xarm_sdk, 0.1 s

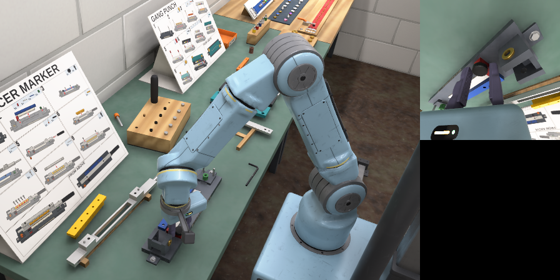R 383 263 901, 0 0 -100, 51 86 0, 30. Base. Camera 85 862 1717, 28 -73 -62, -90 -42 9
arm.set_servo_cartesian([383.0, 263.3, 900.7, 179.9, 0.2, 149.2])
arm.set_gripper_position(359)
base.move(0.0, 0.0, 0.0)

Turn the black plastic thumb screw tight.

arm.set_servo_cartesian([375.0, 265.3, 900.6, 180.0, 0.2, 177.7])
base.move(0.0, -0.2, 0.0)
